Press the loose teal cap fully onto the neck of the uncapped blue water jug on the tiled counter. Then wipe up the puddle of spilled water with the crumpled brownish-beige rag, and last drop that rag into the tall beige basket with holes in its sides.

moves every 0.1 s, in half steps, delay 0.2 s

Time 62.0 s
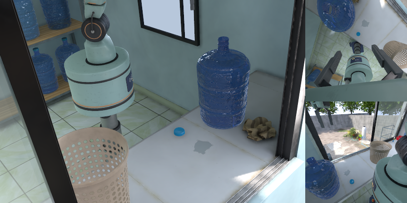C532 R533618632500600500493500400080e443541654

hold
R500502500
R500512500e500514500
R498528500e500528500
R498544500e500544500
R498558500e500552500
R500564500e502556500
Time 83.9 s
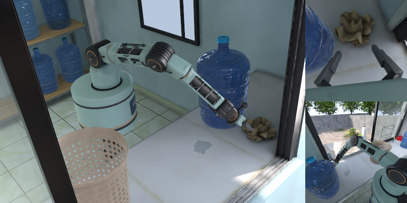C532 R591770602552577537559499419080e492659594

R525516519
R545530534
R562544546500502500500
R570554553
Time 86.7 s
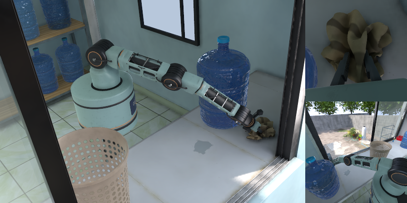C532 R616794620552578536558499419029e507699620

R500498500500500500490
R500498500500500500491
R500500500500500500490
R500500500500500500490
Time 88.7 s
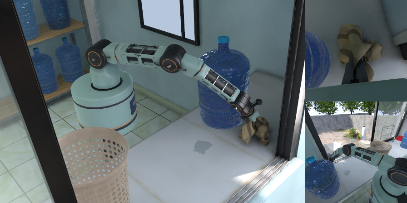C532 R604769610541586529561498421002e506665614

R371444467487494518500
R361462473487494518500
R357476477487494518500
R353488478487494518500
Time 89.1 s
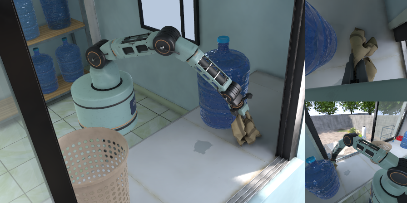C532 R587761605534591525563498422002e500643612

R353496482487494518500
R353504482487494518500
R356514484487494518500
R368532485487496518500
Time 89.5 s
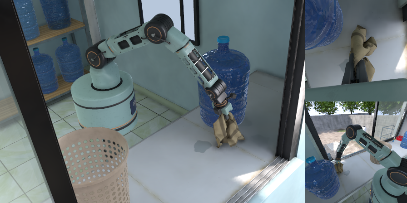C532 R564760602525595519565498424002e492629611

R384552486489496516500
R408574488489496516500
R428588489489496514500
R450600492489496514500e546562512
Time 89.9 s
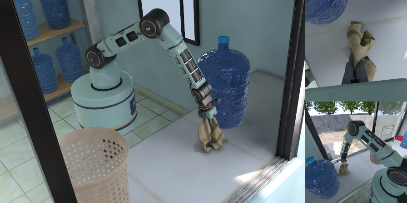C532 R544767599516598513567499426002e490626610

R468608495489496514500e555576522
R480612495487494514500e559588526
R490610498487494514500e557594528
R494598498490496512500e547586528
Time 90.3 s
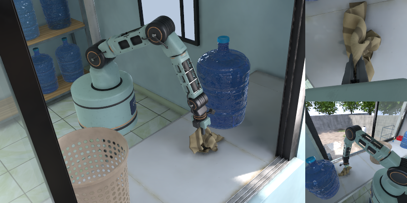C532 R538783598508599508569500428002e497638613

R496580498492498508500e539576526
R496552498494498506500
R498526500
hold
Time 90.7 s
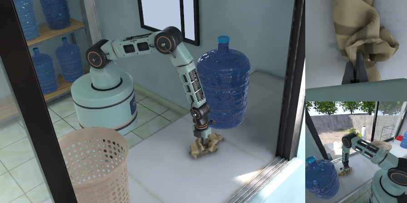C532 R537798598503600503570500429002e504650617

hold
hold
hold
R507500474
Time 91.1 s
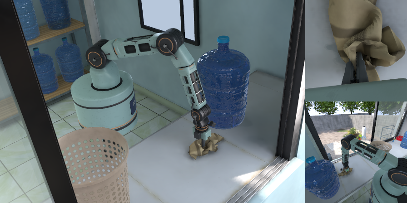C532 R537799598502600502571500429002e505651618

R516500455
R536500457
R551500484
R559500526
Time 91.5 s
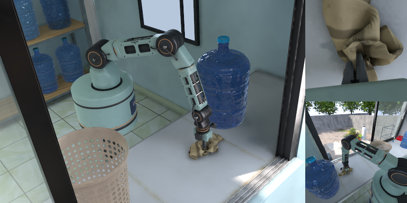C532 R539799593502600503571501429002e505653616

R554500560
R525500585
R488500596
R451500584
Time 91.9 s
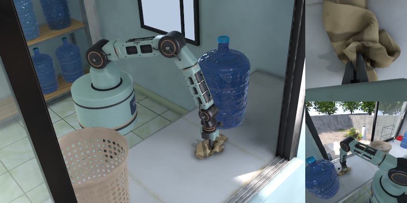C532 R547799599502600502571500429002e508655622

R426500561
R411500527
R408498492
R416498455
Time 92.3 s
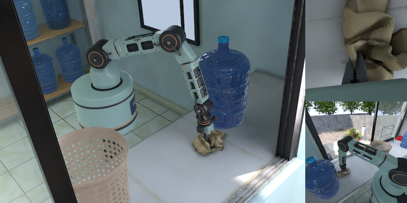C532 R538799610502600502571500429002e508650625

R433500425
R460500402
R488500391
R522500397e484524455
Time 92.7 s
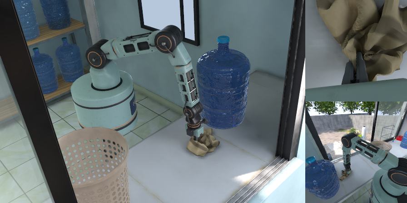C532 R526799601502600502571500429002e502648614

R549498410e499532480
R574500441e514536507
R587500471e521536523
R592498512e531534539
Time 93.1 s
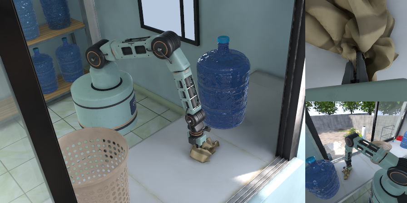C532 R534799585502600503571501429002e500652608

R584498545e534524555
R567498577e535510569
R542500598e531498571
R508500606e523482567
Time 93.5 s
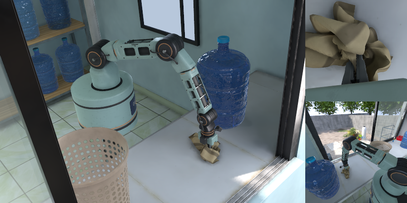C532 R546799590502600503571501429002e506657616

R478500605
R447500588
R426498563
R411498527
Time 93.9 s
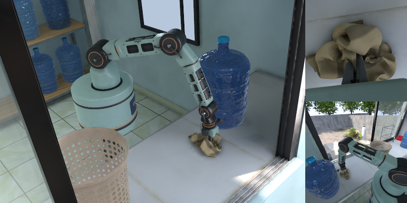C532 R545799607502600502571500429002e509653626

R406498490
R414500453
R431500425
R460500402
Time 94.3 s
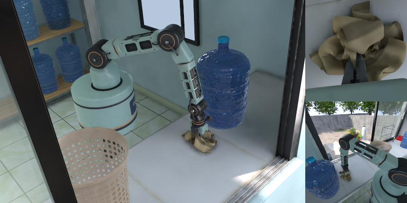C532 R530799608502600502571500429002e505648620

R488500393
R522500397
R551498410
R574498439e512536502
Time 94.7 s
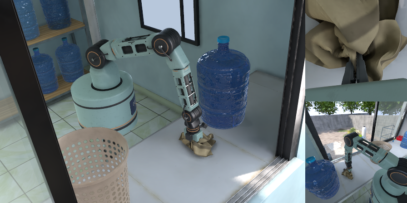C532 R527799592502600503571501429002e500649609

R587498471e525538525
R592498512e534534545
R586500547e538528557
R567500577e534510565
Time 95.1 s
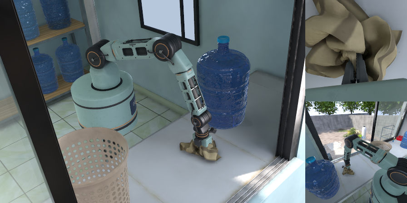C532 R539799585502600503571501429002e502655610

R542500600e529496567
R508500608e522480565
R478498605e514470555
R447500588e503462534
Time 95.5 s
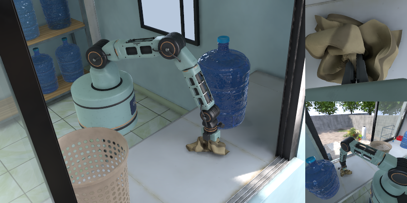C532 R548799599502600502571500429002e508656621

R426498563e494464508
R409500525e483468477
R408498496e476472457
R433500485e478480459
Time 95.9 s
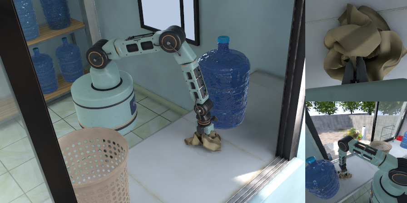C532 R536799610502600502571500429002e507650624

R462498489e487492475
Re496500492
hold
hold
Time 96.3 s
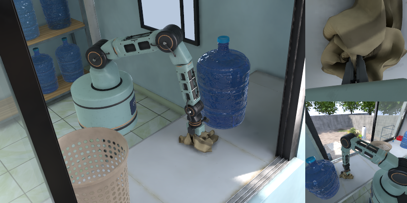C532 R530799609502600502571500429002e505648619

hold
hold
R492482492
R487460479
